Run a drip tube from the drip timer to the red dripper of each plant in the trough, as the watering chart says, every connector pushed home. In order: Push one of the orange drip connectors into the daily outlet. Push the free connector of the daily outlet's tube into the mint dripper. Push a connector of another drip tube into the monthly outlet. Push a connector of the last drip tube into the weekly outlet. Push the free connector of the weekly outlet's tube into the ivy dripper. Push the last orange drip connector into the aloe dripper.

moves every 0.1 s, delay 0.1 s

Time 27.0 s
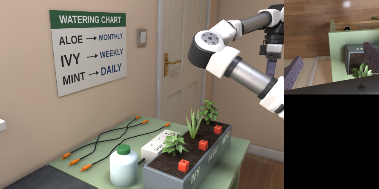C517 R623555480501600500460500408110e548523434

hold
R500498500
R500493500e500493500
R500485500e500485500
R500478500e500478500
R500473500e501476500
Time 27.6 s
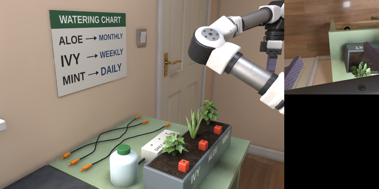C517 R623550480501600500460500408110e548518434

R500474500e501476500
R500477500e500477500
R500478500e500477500
R500478500e500478500
R500479500e500479500
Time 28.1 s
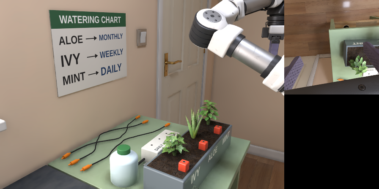C517 R623537480501600500460500408110e548506434

R500479500e500479500
R500479500e500479500
R500479500e500479500
R500480500e500479500
R500484500e499481500
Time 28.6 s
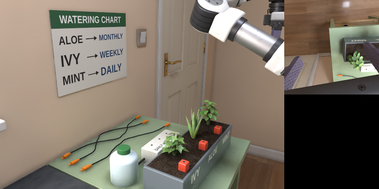C517 R623526480501600500460500408110e548495434

R500491500e498487500
hold
hold
hold
hold
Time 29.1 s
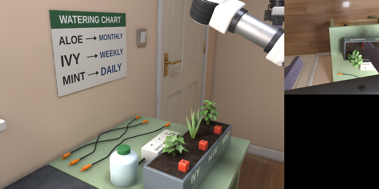C517 R623524480501600500460500408110e548491434

hold
B501502499
B502506497
B504513494
B507521491
B510528488
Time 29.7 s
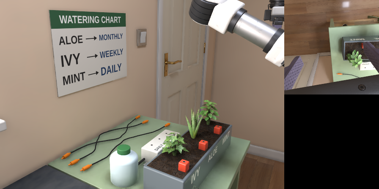C517 R622524478501600500459500409110e546491432

B512533486
B513537484
B514540482
B515541481
B515542481
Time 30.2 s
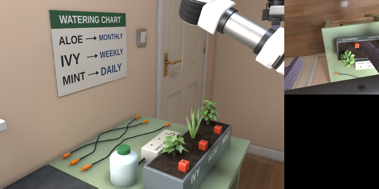C517 R615524468501600500455500411110e538491427

B514541482
B513539482
B512535484
B511531486
B509525489
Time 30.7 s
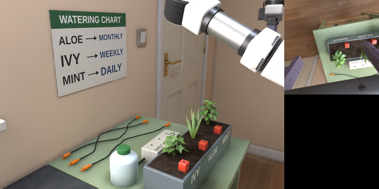C517 R606524455501600500449500414110e525491418

B507519492
B504511495
hold
hold
hold
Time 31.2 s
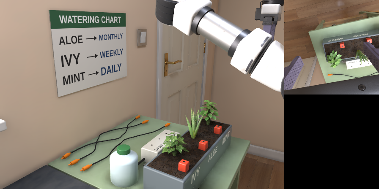C517 R602524451501600500447500415110e522491417

hold
hold
hold
hold
R498497500500498500500
R495494499500496499500
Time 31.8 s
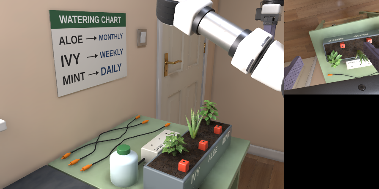C517 R603524451501600500447500415110e522491417

R489492499499490498500
R483493498499483497500
R475496497499475496500
R469500497498470495496
R464505497499467494500
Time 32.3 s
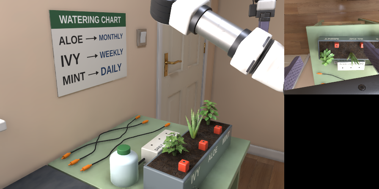C517 R594521450506600499474501404110e515491405

R462509497500466494471
R460511497500466494500
R459513498501466494460
R458515498502466494468
R457517498503466494472
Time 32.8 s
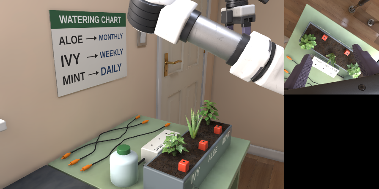C517 R574526449516599506534501406060e503497380

R456517498503466495500
R455518499504466495500
R455519499505466496500
R454520499505466496500
R453521499506466497500
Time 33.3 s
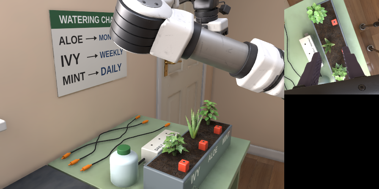C517 R550536448516596523582500442039e500505355

R452522499506466498500
R452522498506466499500
R451522498506466500500
R451524498507466500500
R451525497507466501500
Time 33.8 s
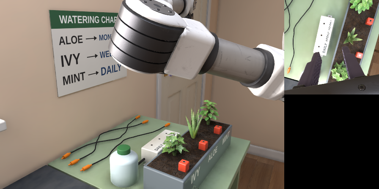C517 R525547447500592539600500500039e504508336

R451526497506465502500
R451526497506465503500
R451527496506466504500
R451528495505466504500
R452529495505466505500
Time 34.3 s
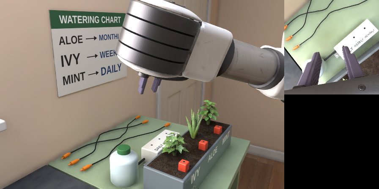C517 R500561445472587540582500558039e506508332

R453530495504465505500
R454532494504465506500
R454533494503465506500
R456535493502466507500
R458536493501466507500
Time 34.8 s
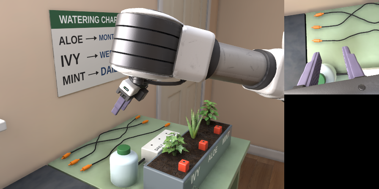C517 R476578441445582519533500594039e500514343

R461539492500465507500
R464542492500465507500
R469545493499467507500
R475546494498470506500
R482542495498476505500
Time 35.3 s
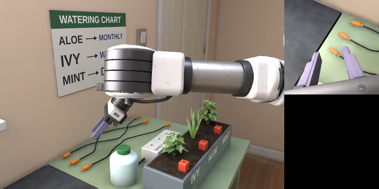C517 R457599437435574483474500597039e495530362

R488536497498481504500
R493526498499488502500
R497517499499493501500
hold
R500502501
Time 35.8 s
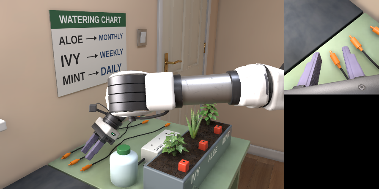C517 R452614435439571465451500587039e496539371

hold
hold
R500504500500498500500
R500509500500495500500
R499515500500492500500
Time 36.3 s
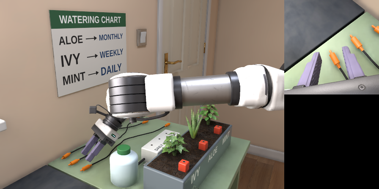C517 R452615435439571464449500586039e496540372

R498518500501491500500
R499516501501494500500
R500512500500497500500
R500508500
R500507500
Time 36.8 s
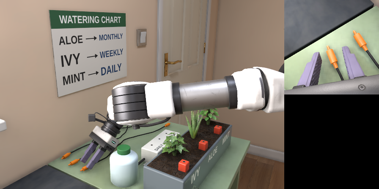C517 R452622435443571458440500580039e497546377

R500506500
R500505500
hold
hold
R500500500500500500461
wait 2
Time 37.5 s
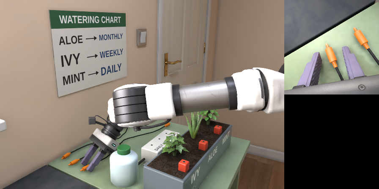C517 R452624435443571458441500580039e497547377

hold
hold
hold
hold
hold
R500496500
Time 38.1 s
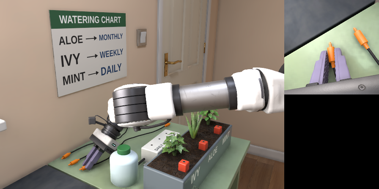C517 R452624436443571458441500580012e497547377

R501489501501501500500
R503476502502502498500
R506465503503504495500
R511456505505507491500
R517453508508510486500
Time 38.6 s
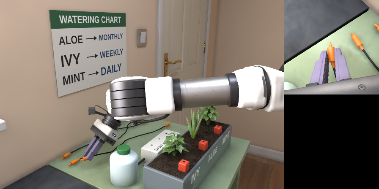C517 R454611437446576465446500584012e496539371

R525455511510513481500
R531462513511516477500
R536471515510517474500
R538479515509518473500
R541486515508519472500
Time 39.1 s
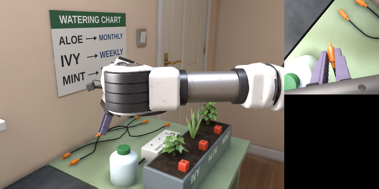C517 R470593444475596491470501596012e496533359

R541491514507519471500
R542496514504518470500
R542500513502518470500
R541504511500519470500
R540506510499519470500e501514524
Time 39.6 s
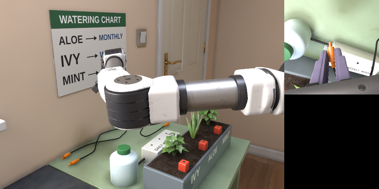C517 R491591450524597498504501600012e496541363

R538510509497518471500e501506530
R534514507495518472500e501498536
R528516505494516475500e502495538
R522516503494513479500e504498534
R514513502496509486500e504500526
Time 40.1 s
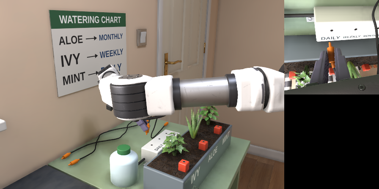C517 R508598453562575478533500594012e497542380

R508511501497506492500e504501516
R503506500e502501507
R501502500500501499500e500499503
Re500500499
hold
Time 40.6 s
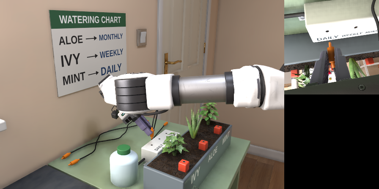C517 R510601454566570473538500592012e498542385

hold
hold
R500506499499499499500
R499511499
R500513500499500499500
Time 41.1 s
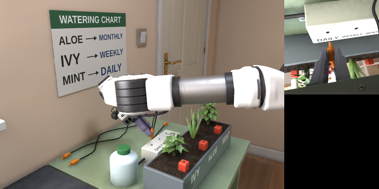C517 R510602453567569473538500593012e498543385

R500511500
R500510500
R500509500
R500509500
R500510500500500501500
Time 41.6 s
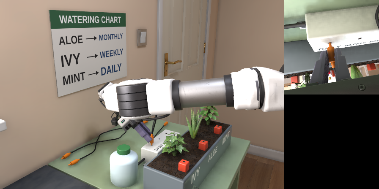C517 R510608453567569472538500592012e498546386

R500512500
R500513500501500502500
R500512500
hold
R500504500500499501500
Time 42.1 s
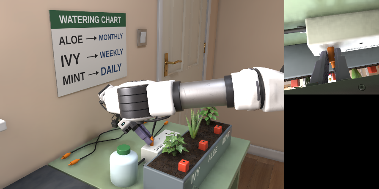C517 R510610453567569472538500592012e499547387

R500501500
R500500500500500500500
R500499500
hold
hold
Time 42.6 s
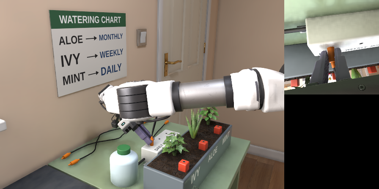C517 R510610453567569472538501592012e499547386

hold
hold
hold
hold
hold
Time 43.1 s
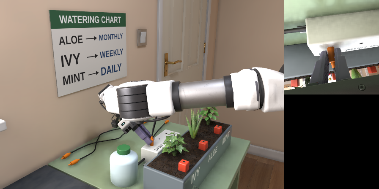C517 R510610453567569472538500592012e499547386

hold
hold
hold
hold
R499499500500500500516
hold
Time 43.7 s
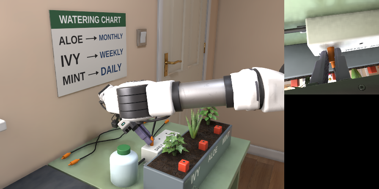C517 R510610453567569472538501592012e499547386

hold
hold
hold
hold
R499498501
R497495502
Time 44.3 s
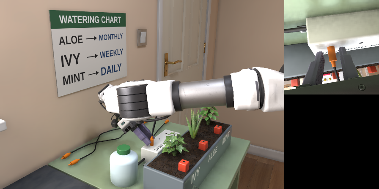C517 R509609453567569472538500593028e499547386

R492489504
R487483508500501501500e501483513
R485479514502504504500e502474519
R487480521505509509500e504472523
R492485528508514513503
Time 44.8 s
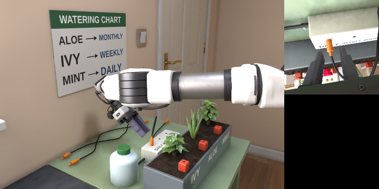C517 R503601459561574471543500590028e499538394

R500494536511519517500
R506501542514521520505
R511505545516523520500
R513507547518523519500
R515509550520524517500
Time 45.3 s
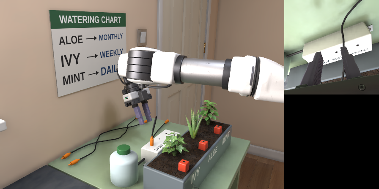C517 R505600478527593474571499571033e503530404

R516509551522524515500
R518509552523523514500
R519510552525523512500
R520510552526523509500
R521511551526523507500
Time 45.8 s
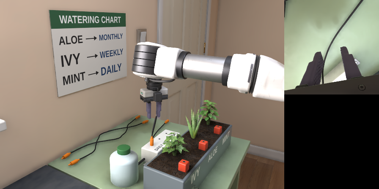C517 R515605507497599512595499531033e507528411

R522511551526523505500
R523512549527524503500
R523513546527524500500
R521514541526522498500
R517514534523519497500
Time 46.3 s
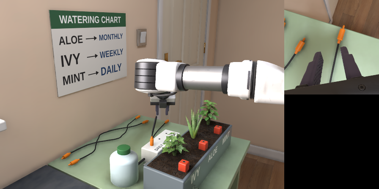C517 R527611531507584554599499489033e508542412

R513512524519516497500
R508509514513511497500
R504506507508506498500
R501503503
hold
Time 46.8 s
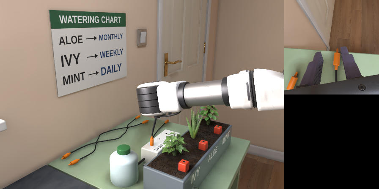C517 R531615539520571568596500471033e510554411

hold
hold
R501507499
R502514498
R502518498
R501517499
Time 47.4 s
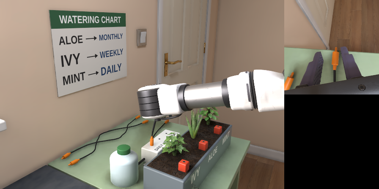C517 R531620538520571568596500471033e510556410

R501513499
R501508499
R500506500
R500505500
R500503500
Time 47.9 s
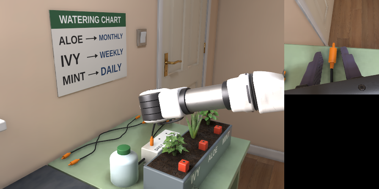C517 R532624538520571568596500471033e511559411

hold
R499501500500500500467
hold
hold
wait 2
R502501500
